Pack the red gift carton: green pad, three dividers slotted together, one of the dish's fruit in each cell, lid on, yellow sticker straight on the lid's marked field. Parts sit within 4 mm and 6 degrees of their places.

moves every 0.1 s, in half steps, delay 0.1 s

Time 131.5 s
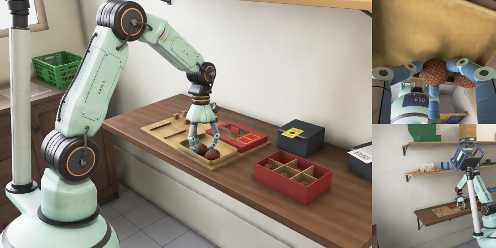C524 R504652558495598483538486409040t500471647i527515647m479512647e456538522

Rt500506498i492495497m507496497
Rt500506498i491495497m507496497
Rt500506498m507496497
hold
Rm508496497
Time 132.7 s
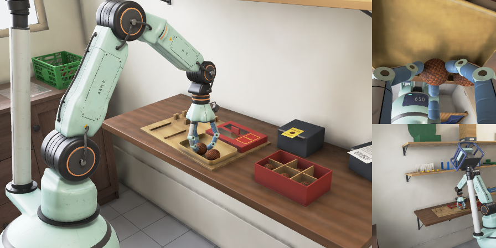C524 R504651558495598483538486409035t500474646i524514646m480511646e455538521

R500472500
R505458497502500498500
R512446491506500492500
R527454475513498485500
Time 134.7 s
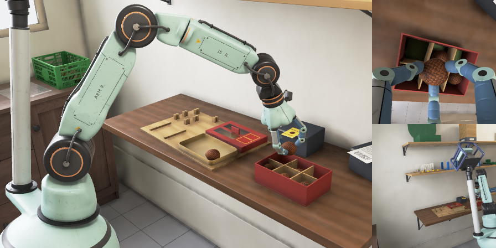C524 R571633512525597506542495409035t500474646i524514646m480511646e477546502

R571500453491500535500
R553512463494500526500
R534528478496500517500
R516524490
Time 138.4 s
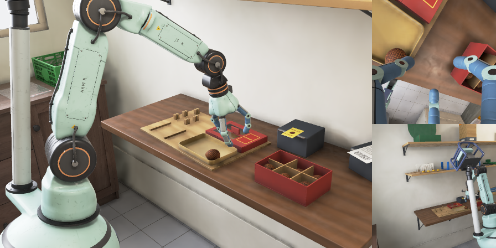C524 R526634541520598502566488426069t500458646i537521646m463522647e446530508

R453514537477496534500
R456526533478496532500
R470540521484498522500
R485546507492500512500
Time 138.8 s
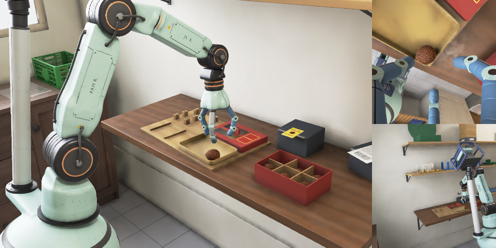C524 R516638548498599485570491429069t500458646i537521646m463522647e454535516

R494532499
R500512498
R500502500
hold
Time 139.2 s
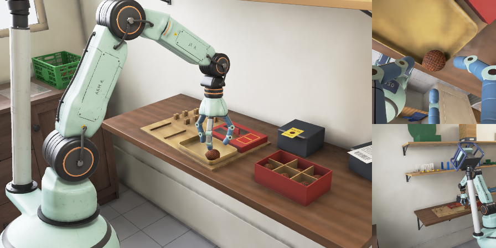C524 R514643548495598483570492430069t500458646i537521646m463522647e456537517

R500502500500498500500t500504501i496498501m504497500
R500518498502492502500
R502536498503484503500t500505500i496498500m505497499
R501542496500486502500t500505500i495497500m505497500
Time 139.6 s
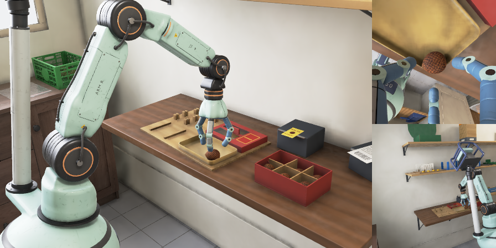C524 R514646548495599484573493432062t500461647i534520647m466520647e457537517

R499536494t500506500i495497500m505498500
R497522497t500505500m504498500
Rt500505500i495497500m505498500
R500502500t500505500i495497500m504497500
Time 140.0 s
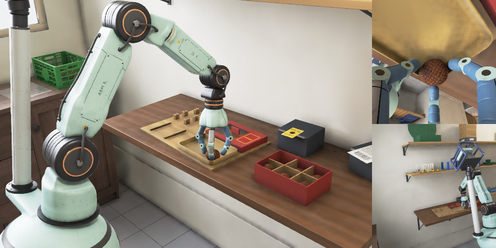C524 R514652547495598483576493436050t500468647i528517647m471517647e459539519

R500500500t500505500i495497500m504497500
Rt500505500i495497500m504497500
Rt500505500i495497500m505498500
Rt500501500i499499500m505498500
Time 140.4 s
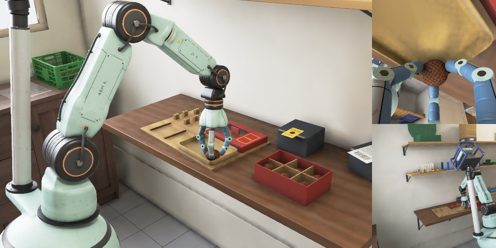C524 R514652547495598483576493436039t500473647i524514647m476514647e459539519

Rm505498500
Rt500504499i495497498m503498499
Rt500508497i490494496m506496497
Rt500509497i489494496m506496497
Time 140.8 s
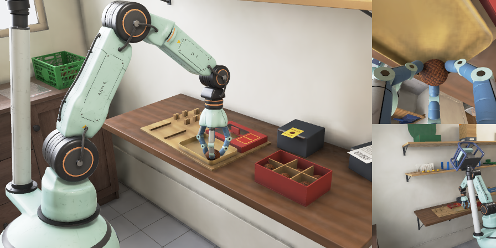C524 R514652547495598483576493436037t500473647i523514647m478513647e459539519

hold
Rt500507498m507496497
hold
hold
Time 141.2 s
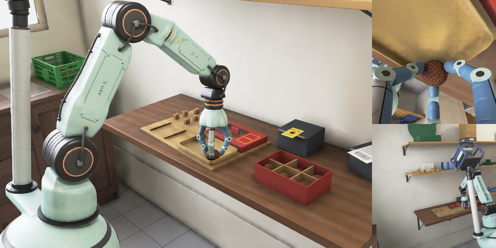C524 R514652547495598483576493436035t500474647i522514647m478513647e459539519

R500498500
R500494500
R500488500
R500484500
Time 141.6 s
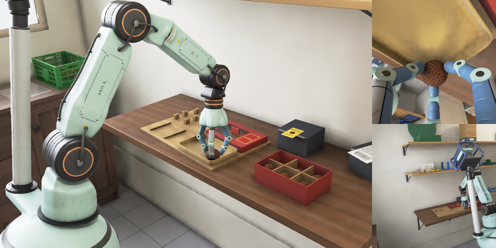C524 R514651547495598483576493436035t500475647i522513647m478513646e459539519

R500478500
R502470500
R505458497502498500500
R513450493503494495500
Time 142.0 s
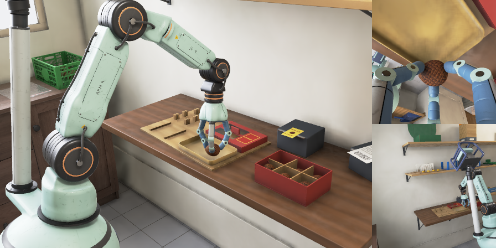C524 R515644547495599484577493436035t500475647i522513647m478512646e456536517

R529456485508488488500
R548466477512480481500
R555480471513478477500t500507497i491493496m509496496
R559486470513476477500t500508497i490493496m510495496
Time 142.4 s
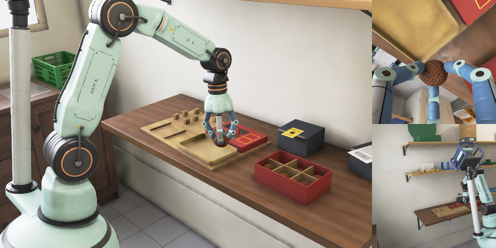C524 R523637544507599491582489444035t500475647i522513647m478512646e453534513

R561488470514476478500t500509497i488492495m511494496
R570488466513474483500t500506498i491495497m507496498
R579488461508470490500i491495496m507496497
R589488459504468499500i492495497
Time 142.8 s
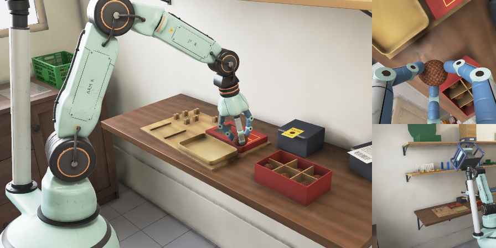C524 R537635537520598503590483459035t500475647i522513647m478512646e452532509

R588490462498470509500
R584492465493472516500
R579494468490474521500t500508497i490494496m509495496
R571498470488476521500i489494495m510495496
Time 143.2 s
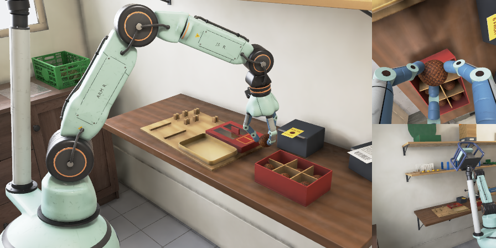C524 R555632529511599505598490480035t500475647i522513647m478512646e466540508

R552514478491482516500t500509497i488493495m510494496
R530528487496490509500
R511520495
R504508499
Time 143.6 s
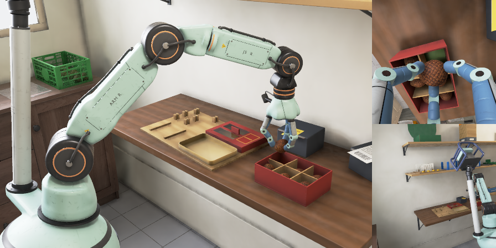C524 R565636525500600500600500492034t500475647i522513647m478512646e482552509

hold
Rt500506498i492495497m507497498
R500502500
R500520498m507497497
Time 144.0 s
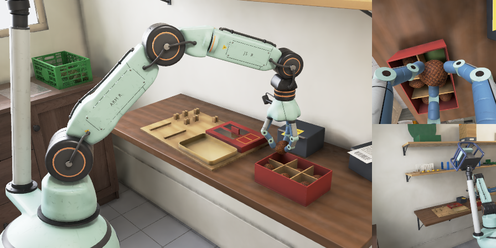C524 R565636525500600500600500492035t500475647i522513647m478512646e482553509

R502540498
R502538500
R500524500
R498512500
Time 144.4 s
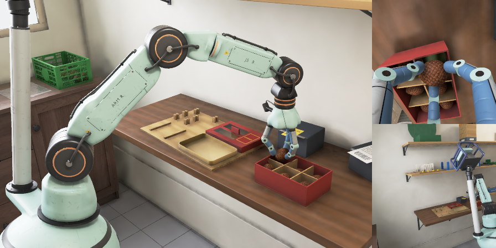C524 R565643525500600500600500492035t500475647i522513647m478513646e484554509

hold
hold
R500500500t500503499i496498499m504498499
R502492500t500499500i500500501m501500500
R503468493t500498500i502501500m498501500
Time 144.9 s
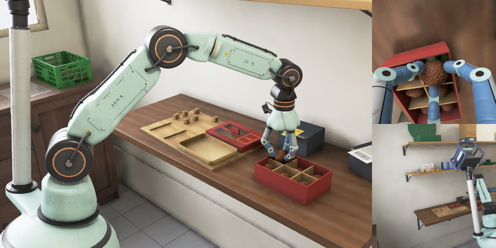C524 R565643525500600500600500492036t500474647i523513647m478513646e484554509

R504444483t500496500i503502500m496502500
R510448461t500495500i504502499m496502500
R515460441
R518472432
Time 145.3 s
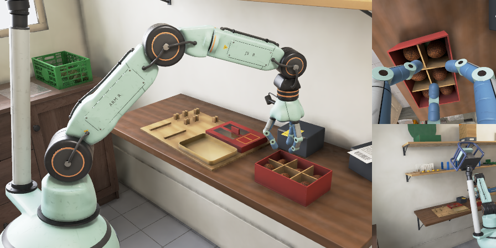C524 R567634519500600500600500492043t500470647i525515647m475515646e483552507

R516474435m499501500
R510484461
R503496487
hold
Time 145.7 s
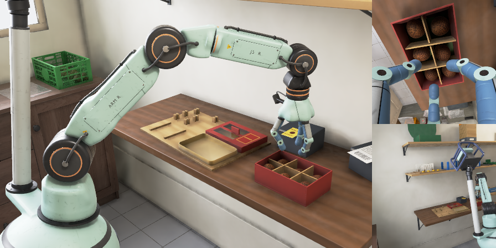C524 R570630508500600501600500492046t500469647i527515646m473515646e484553502

R500500500
R500500500t500505500i496498500m504498500
R502504502497508497500
R503508505496518493500t500505500i496498500m504498500
R507512511496526491500t500505500i496498500m504498500
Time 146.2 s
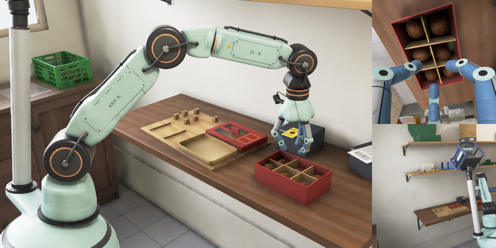C524 R570630508502600499599498487039t500473647i524514647m476514646e484552502

R507514513493530489500t500505500i496498500m504498500
R509516510493532487500t500505500i496498500m504498500
R509516510493534487500t500505500i496497500m504497500
R509516512493534489500t500505500i496497500m504497500
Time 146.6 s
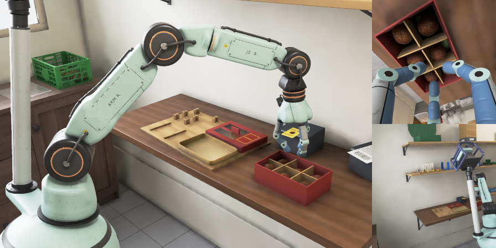C524 R572633510509599494594490469030t500478647i520512647m480512646e482551504

R509518512493534489500t500505500i496497500m504497500
R509516510493532487500t500505500i496498500m504498500
R509516510493534487500t500505500i496498500m504498500
R507516513495534487500t500505500i495498500m504498500
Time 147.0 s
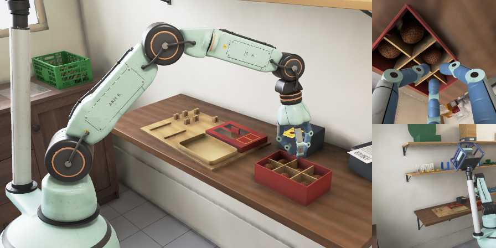C524 R574636513515598486582480447019t500484647i516509647m484509646e482552507

R509518512495532487500t500505500i496498500m504498500
R506512509493526489500t500505500i495497500m504497500
R506508507496518493500t500505500i495497500m504497500
R503504503499510496500t500505500i495497500m504497500
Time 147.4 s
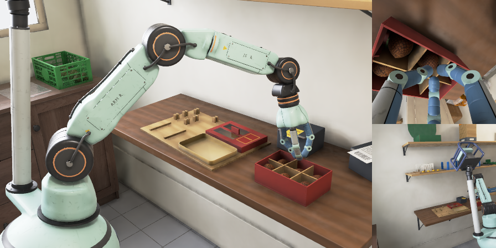C524 R576640515520596478566470431008t500490647i511507647m488507647e483553510

Rt500504500i495497500m505498500
Ri495497500m505498500
Rm505497499
Rt500505497i494496496m505497497
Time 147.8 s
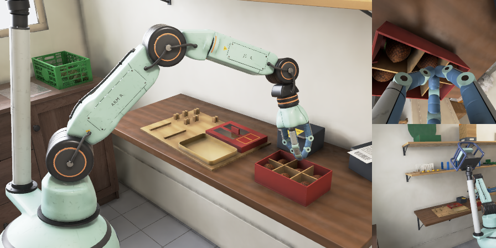C524 R576640515521595477562469428000t500494648i507505648m492505648e483554511

Rt500506497i494496496m506497497
Ri494496496
R500502500m506497497
R500506500
R500510500
R500512500498502500500
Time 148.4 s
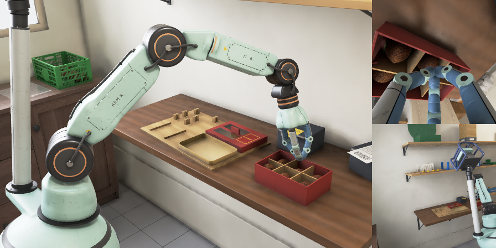C524 R576641515521595477562469428000t500494647i507504648m493505647e483554511

R500512500m505497497
R500512500500500500500
R500510500i494497497
R500510500t500505498
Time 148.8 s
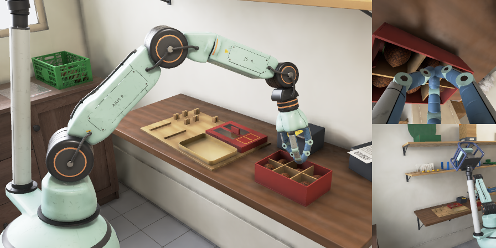C524 R576644515520595476562469428000t500494647i507504648m493505647e484555511

R500512500
R500512500
R500510500t500504497
R500510500
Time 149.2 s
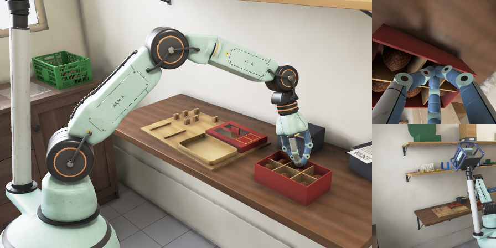C524 R576646515520595476562469428000t500494647i506505648m493505647e484556511

R498508502
R497504503
R497500505i495497497
R497500505t500504498
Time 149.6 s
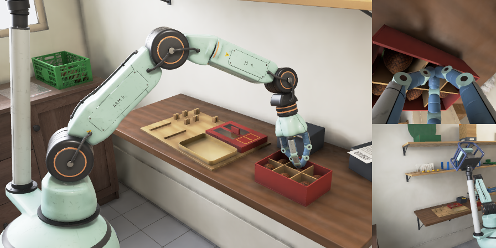C524 R576647515520595476562469428000t500494647i506505648m493505647e484556512

R497500505
R497500505
R497500505
hold
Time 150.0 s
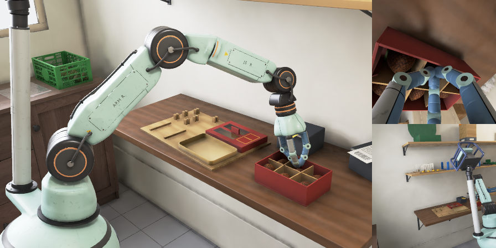C524 R575647517520595476562469428000t500494647i506505647m493505647e484555512

R498500502
hold
hold
hold
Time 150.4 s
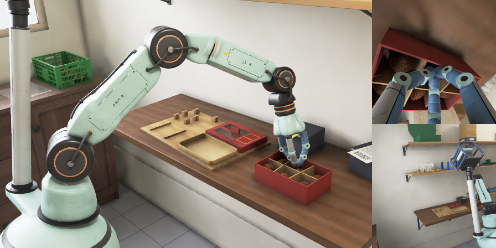C524 R575647517520595476562469428000t500494647i506505648m493505647e484555512

R502498498t500501499i498499498m502499498
R502490498t500491500i506504499m495503499
R500468498500496502500t500482500i514508500m487508500
R497450497501490504500t500481500i516509500m485509500
R496458491504480507500
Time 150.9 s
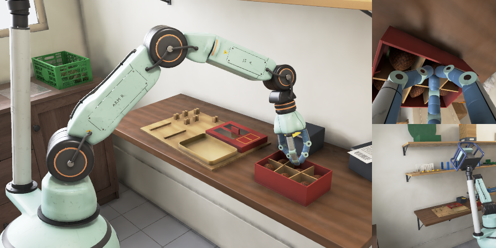C524 R575644517520595477563469428010t500486647i510507646m489507646e483554512

R495474487507470511500i506503500m494503500
R493482485507466513500t500499500
R493484485507464513500
R495484485507464513500
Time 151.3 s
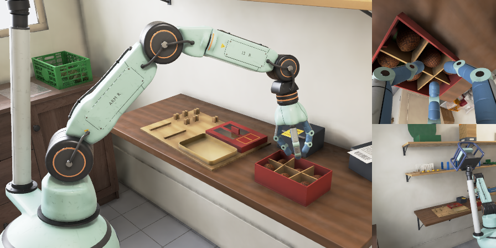C524 R573637514517597484578477442036t500474647i522514647m478513647e481551509

R495484485507464513500
R495484485507466515500t500501500i500499500
R495484485507466513500
R495486485507464513500
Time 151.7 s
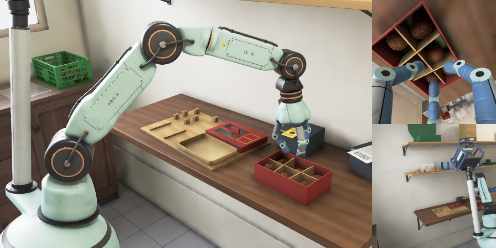C524 R572634511510599493592488464036t500474647i522514647m478513647e482551505

R495486485507466513500
R495488489505472511500
R496492491504480507500
R497496497503490503500
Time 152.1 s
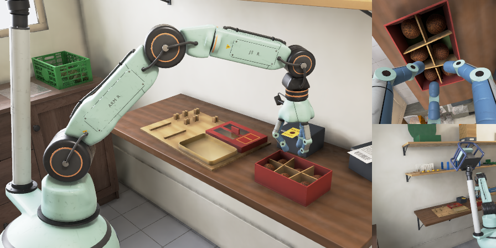C524 R570630508502600499599498487035t500475647i522513647m478513647e484552502

R500498498
hold
hold
R506504499498508498500t500505500i495497500m504497500
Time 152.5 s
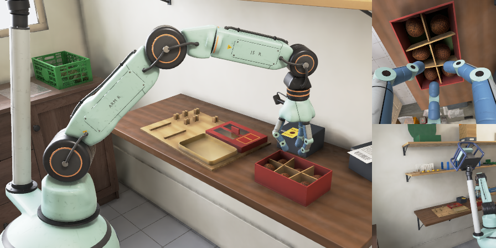C524 R570630508501600501600499492035t500475647i522513647m478513647e484553502

R512508497497518495500
R518512496496526491500t500505500i495497500m504497500
R520512496493532487500t500505500i495497500m505497500
R521514495493534487500t500505500i495497500m505498500
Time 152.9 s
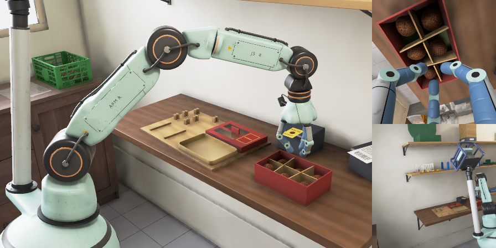C524 R573632507505600497597494477025t500480647i517510647m482510647e485553502

R522514497493534487500t500505500i495497500m505498500
R521514495493532487500t500505500i495497500m505497500
R521514495493534487500t500505500i495497500m505497500
R521514495493534487500t500505500i494497500m505497500
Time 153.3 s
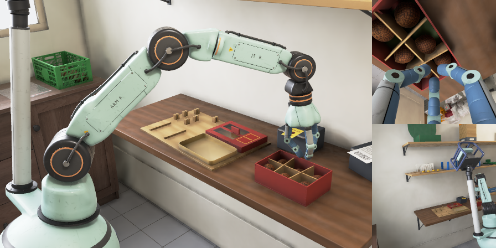C524 R578635506513599490587484454012t500486647i512507647m487508647e485554503

R521514495493532487500t500505500i494497499m505497500
R521514495493534487500t500505500i494497499m505497500
R520514496493532489500t500505500m505497500
R518512498494526491500t500501499i498499499m502499499
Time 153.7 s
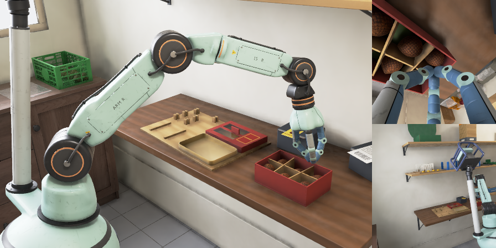C524 R583638505518596481571474435001t500492647i507504647m492505647e487557505

R512508499496518493500t500505498i494496497m506496497
R506504499499510494500i493496496m506496496
hold
Ri494496497m506497497
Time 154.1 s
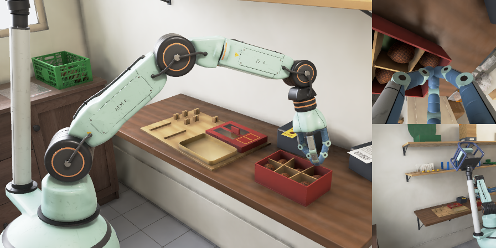C524 R585639504520595477562469428000t500493647i506504647m493504647e489559506

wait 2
R500504500
R500510500
R500512500
R500512500
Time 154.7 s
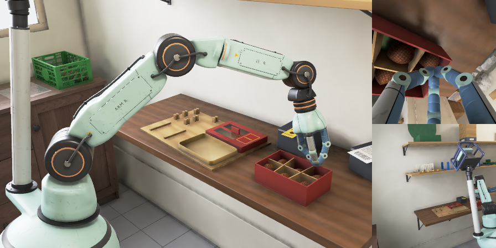C524 R585640504520595477562469428000t500493647i506504647m493504647e489559506

R500512500
R500512500
R500512500
R500512500i494497497
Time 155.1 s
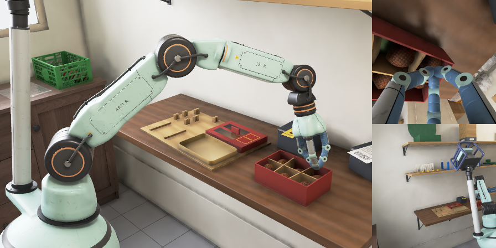C524 R585643504521595477562469428000t500493647i506504647m493504647e490560507

R500512500
R500512500
R498510502t500504498
R498506502
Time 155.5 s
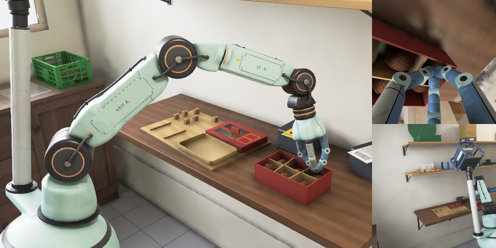C524 R585645504521595477562469428000t500493647i506504647m493504647e490561507

R497502503
R497502503
R497500505
R497500505
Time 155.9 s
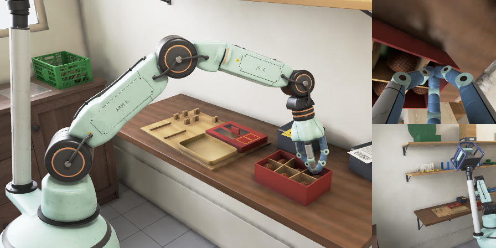C524 R585646505521595477562469428000t500493647i506504647m493504647e490560507

R495500505t500503498
hold
hold
Ri495497497
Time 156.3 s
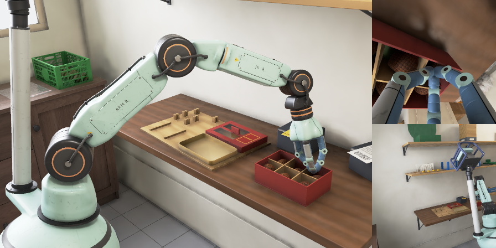C524 R584646506521595477562469428000t500492647i506504647m493504647e489560507

Rm505497497
hold
R502496498t500499499i499500498m501499498
R502490498t500489499i509505499m492504499
R498472500500498502500t500483500i515509500m486508500
R494452501501492504500t500484500i515509500m486508500
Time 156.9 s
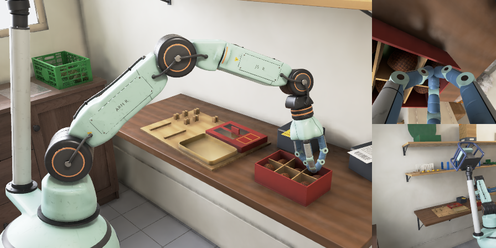C524 R584645505520595477562469428007t500487646i509505646m491505646e489559507

R486454503504480507500
R480470504505470511500i505503500m495503500
R479482505507466513500
R478484503507464513500t500501500
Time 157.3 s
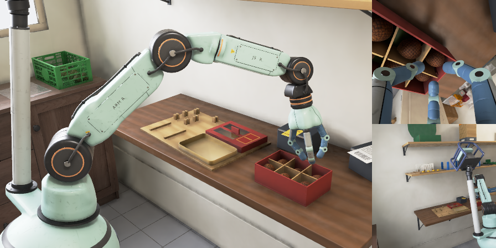C524 R581637506518596481572474436034t500474646i521513646m479512646e486556506

R478484503507464513500
R478484503507464515500
R479486505507466515500
R479484505507464515500
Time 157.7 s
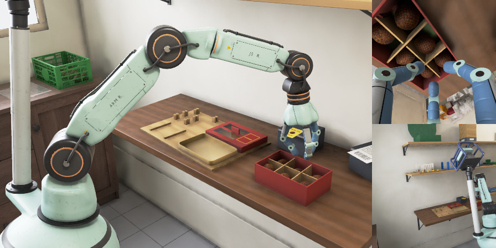C524 R576633507511599491591486460034t500475646i522513646m478512647e484553504

R478482503507464513500
R478484503507466513500
R482488504507472511500
R488492503504480507500
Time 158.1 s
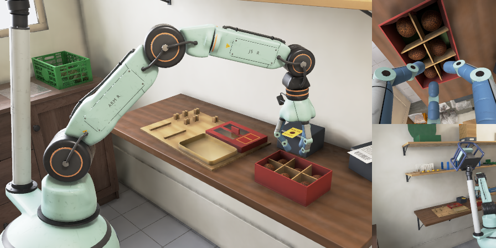C524 R571630508503600498599497484034t500475646i522513646m478512647e484552502

R494496501503488505500
R498498500
R500500500500500500500
hold
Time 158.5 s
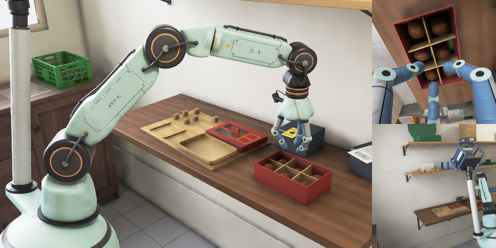C524 R569629509500600501600500492034t500475646i522513646m478512647e484552502

hold
R491500516501496494500
R482500537503490485500
R472500556503484477500
